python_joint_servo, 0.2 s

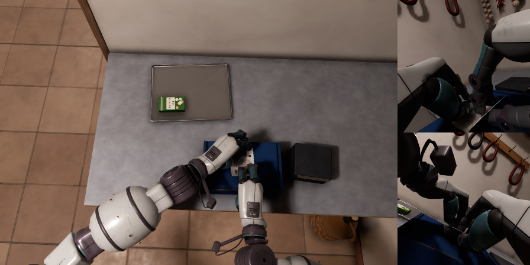R joints 90 43 -58 120 -6 -72 71, 849 -125 120, 72 -1 -70, 70 -5 71, 2, tips 22 48 152, 31 69 154, 6 71 154. L joints 110 28 -75 87 52 -21 43, 932 -128 109, 29 -61 -74, -71 38 -59, 3, tips 22 -48 152, 30 -71 154, 6 -72 154. Torso joints 270. Base. Camera 633 12 1044, 35 0 -94, 3 -100 1
right.servo_j([1.573, 0.751, -1.005, 2.101, -0.111, -1.262, 1.242])
right.gripper.move(0.002)
right.move_thumb(0.022, 0.048, 0.152)
right.move_index(0.031, 0.069, 0.154)
right.move_middle(0.006, 0.071, 0.154)
left.servo_j([1.919, 0.497, -1.310, 1.512, 0.913, -0.360, 0.745])
left.gripper.move(0.003)
left.move_thumb(0.022, -0.048, 0.152)
left.move_index(0.030, -0.071, 0.154)
left.move_middle(0.006, -0.072, 0.154)
torso.move(0.270)
base.move(0.000, 0.000, 0.000)

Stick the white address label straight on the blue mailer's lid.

right.servo_j([1.575, 0.750, -1.004, 2.099, -0.109, -1.262, 1.240])
right.gripper.move(0.017)
right.move_thumb(0.022, 0.037, 0.153)
right.move_index(0.031, 0.075, 0.155)
right.move_middle(0.006, 0.076, 0.154)
left.servo_j([1.916, 0.496, -1.312, 1.508, 0.913, -0.360, 0.745])
left.gripper.move(0.015)
left.move_thumb(0.019, -0.035, 0.155)
left.move_index(0.030, -0.071, 0.155)
left.move_middle(0.006, -0.071, 0.154)
